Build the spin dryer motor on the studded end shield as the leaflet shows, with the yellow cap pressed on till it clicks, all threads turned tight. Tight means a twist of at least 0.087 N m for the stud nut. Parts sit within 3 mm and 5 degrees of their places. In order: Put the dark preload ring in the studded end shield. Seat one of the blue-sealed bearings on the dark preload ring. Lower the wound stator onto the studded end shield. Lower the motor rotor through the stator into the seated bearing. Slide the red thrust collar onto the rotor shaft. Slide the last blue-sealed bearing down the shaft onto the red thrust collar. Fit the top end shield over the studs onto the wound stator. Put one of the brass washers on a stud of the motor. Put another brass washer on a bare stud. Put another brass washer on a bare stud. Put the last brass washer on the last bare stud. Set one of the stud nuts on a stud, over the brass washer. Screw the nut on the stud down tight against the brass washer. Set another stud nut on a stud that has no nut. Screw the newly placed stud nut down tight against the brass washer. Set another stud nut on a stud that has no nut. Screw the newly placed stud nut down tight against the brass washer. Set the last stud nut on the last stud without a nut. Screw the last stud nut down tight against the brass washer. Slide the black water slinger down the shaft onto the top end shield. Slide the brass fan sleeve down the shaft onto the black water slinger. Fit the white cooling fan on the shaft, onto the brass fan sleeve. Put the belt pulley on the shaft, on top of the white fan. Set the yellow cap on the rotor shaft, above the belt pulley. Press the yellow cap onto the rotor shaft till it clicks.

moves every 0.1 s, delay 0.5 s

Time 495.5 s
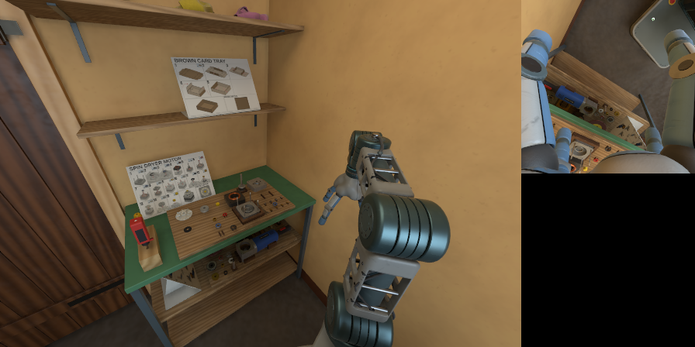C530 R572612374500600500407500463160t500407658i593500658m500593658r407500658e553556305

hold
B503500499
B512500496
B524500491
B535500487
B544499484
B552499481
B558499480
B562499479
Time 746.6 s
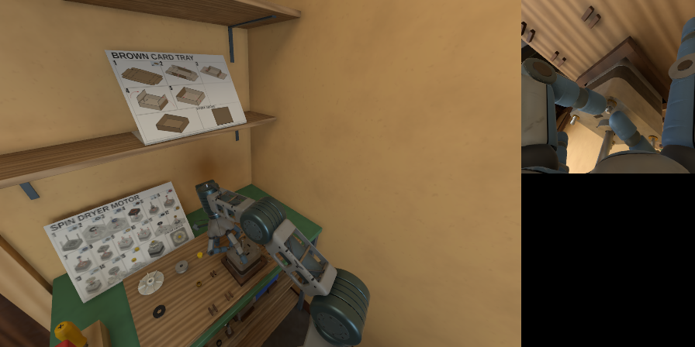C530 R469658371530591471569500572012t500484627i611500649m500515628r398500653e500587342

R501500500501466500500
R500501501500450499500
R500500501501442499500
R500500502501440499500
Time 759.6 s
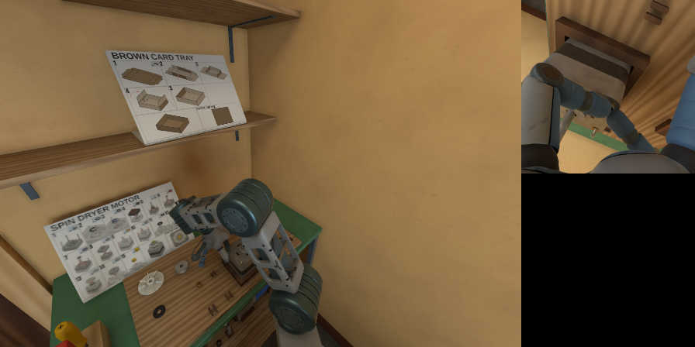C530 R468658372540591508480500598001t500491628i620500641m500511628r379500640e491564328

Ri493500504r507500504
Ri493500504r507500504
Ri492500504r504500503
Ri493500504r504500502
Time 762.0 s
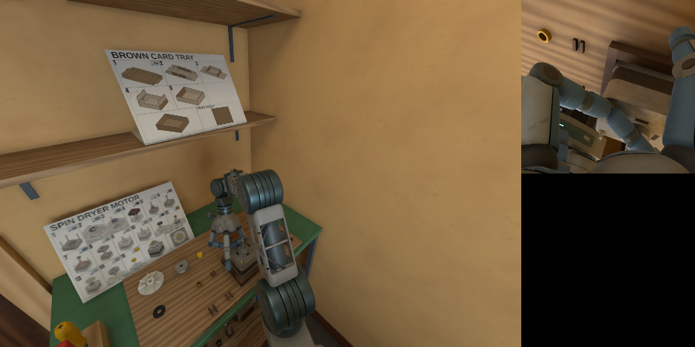C530 R467658371506591460599500514001t500490628i598500656m500511628r402500656e497566344

hold
hold
hold
R501500500500500500500t500508492m500487487
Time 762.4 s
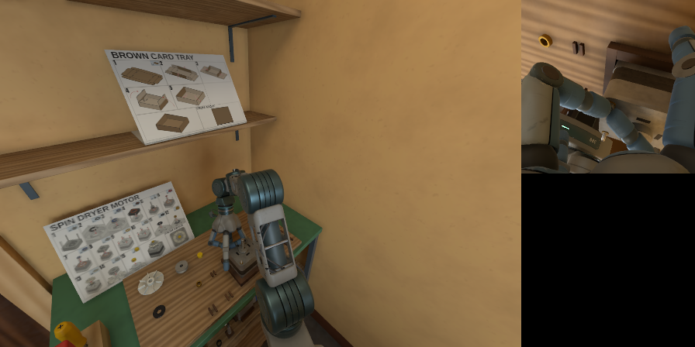C530 R467658371504591460600500509001t500490628i598500656m500511628r402500656e498566344

Rt500501499m500499499
Rt500498500m500502500
Rt500496500m500504500
Rt500495500m500505500
hold
Ri512500494r488500494
Rt500499500i518500489r482500490
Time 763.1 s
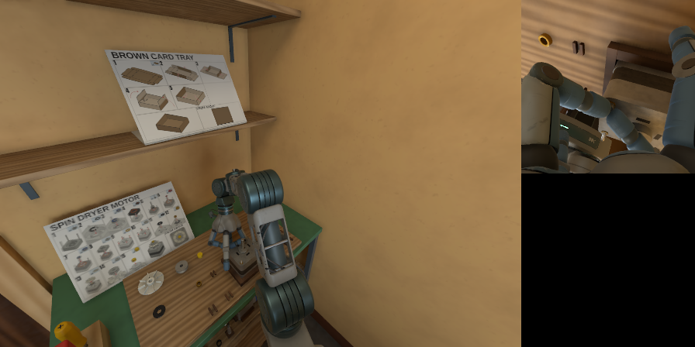C530 R467658371504591460599500510002t500490628i598500656m500511628r402500656e498566344

R499499500500498500500i518500489r479500487
R499499500500489500500i514500490r484500488
R500500500500478500500i510500492r490500491
R501500499500467500500i508500494
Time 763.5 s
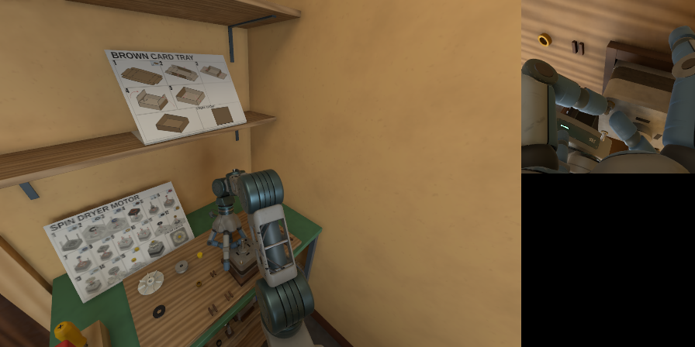C530 R467658371504591460600500510010t500486628i598500656m500515628r402500656e498566344

R501499499500460500500r497500497
R501499499501457500500r498500498e493505489
R500500500501458500500i501500499
R498500500501459499500m500499500
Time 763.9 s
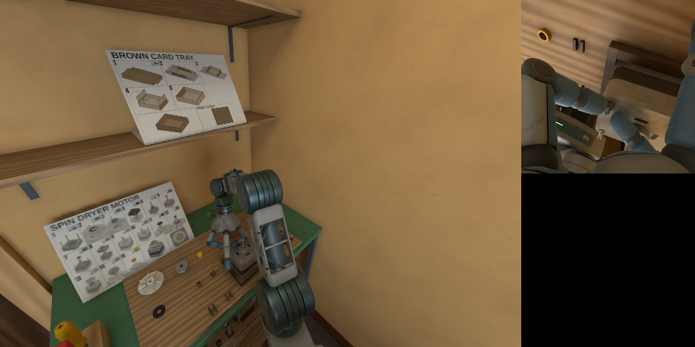C530 R467658371509591460598500521012t500485628i617500644m500516628r381500643e497566344

R499500500501466499500
R499500499501482499500
hold
R501501500
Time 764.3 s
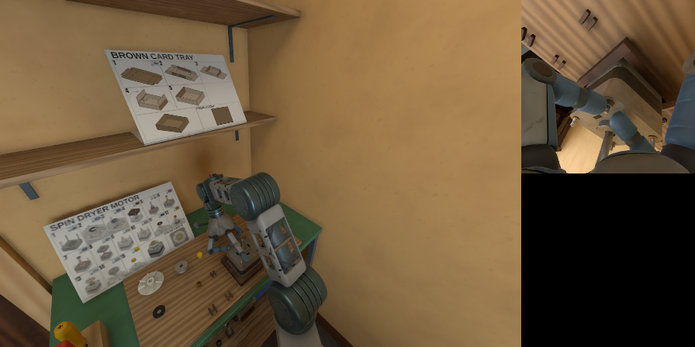C530 R468658371528592472570501572012t500485628i624500639m500516628r377500639e495568342

R500501500500500499500
hold
R500500500
Rt500505500m500495500
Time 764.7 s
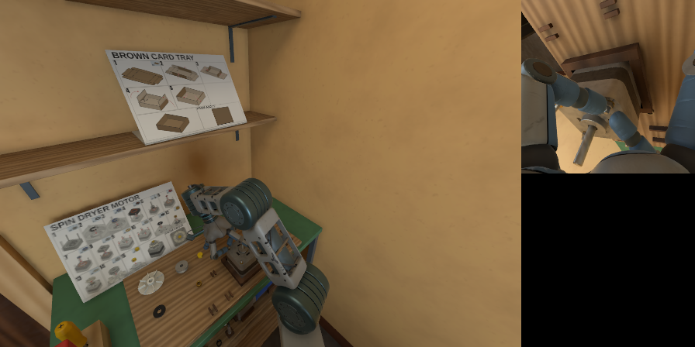C530 R468657372537592485537500593011t500485628i624500638m500515628r376500638e490570337

hold
Rt500505500m500495500
Rt500505500m500495500
Rt500505500m500495500
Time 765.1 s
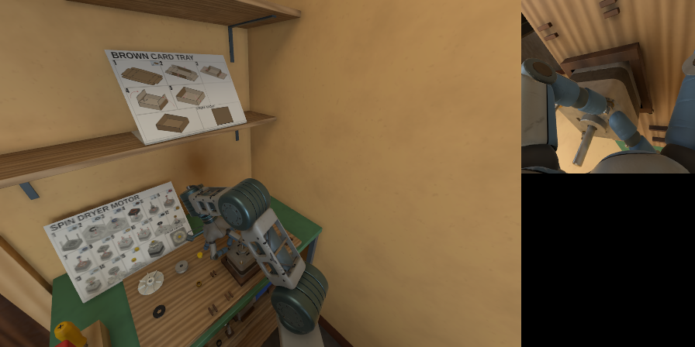C530 R468658372538591485537500593011t500485628i624500638m500515628r376500638e489570337

Rt500505495i499500501m500493493r501500501
R500501500500501500500t500509488i496500503m500484482r504500504
Rt500514481i493500506m500479470r507500506
R500500500500500500500t500514483m500479473r507500506
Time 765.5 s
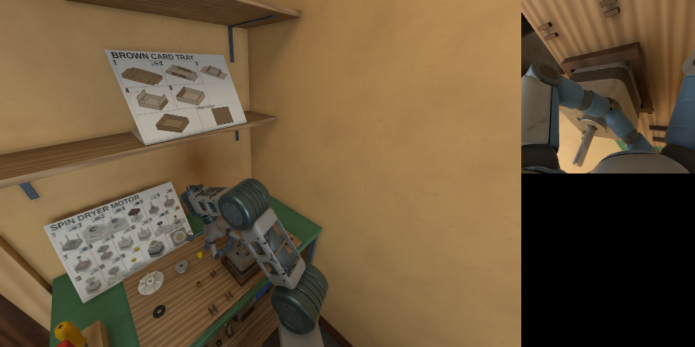C530 R468658372538591485537500593002t500489628i624500638m500511628r376500638e489570337

R500500500t500515483i493500505m500478473r507500506
Ri493500505r507500505
Ri493500505r507500505
Ri493500505r506500504
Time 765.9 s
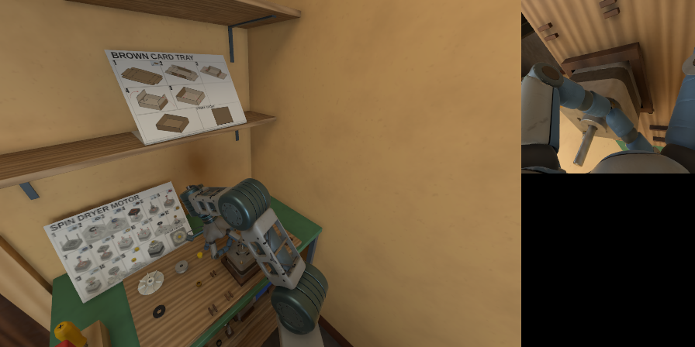C530 R468658372538591485538500592001t500490628i622500640m500510628r378500640e489570337

Ri493500505r507500505
Ri493500504r507500504
Ri493500504r505500503
Rr501500500
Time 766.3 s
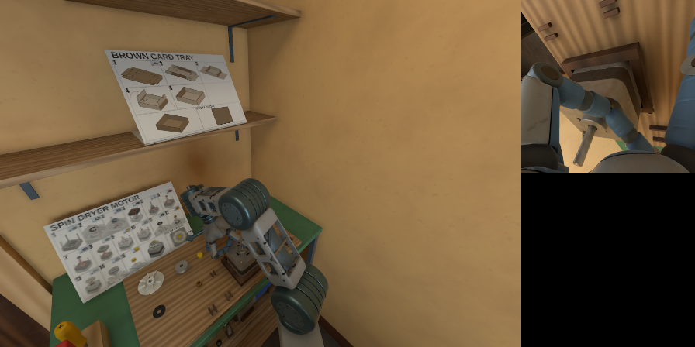C530 R468658372538591485538500593001t500490628i613500646m500510628r387500647e489570337

R500500500500503500500i495500503r502500501
R500500500500509500500i496500502r503500502
R500500500500515500500
R500500500500519500500
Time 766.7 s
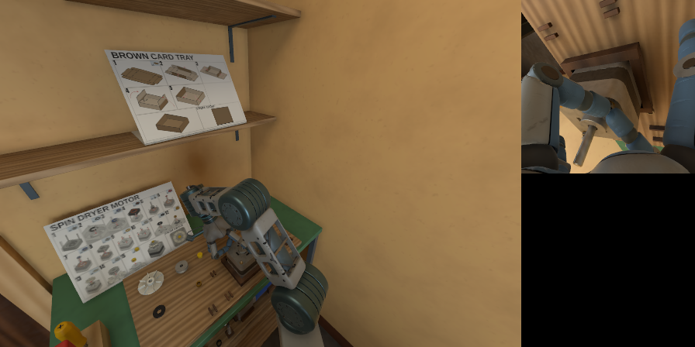C530 R468658372538591485538500593001t500490628i605500652m500510628r394500652e489570337

R500500500500522500500i498500501r500500499
R500500500500523500500
R500500500500520501500
R500500500500514501500r504500502
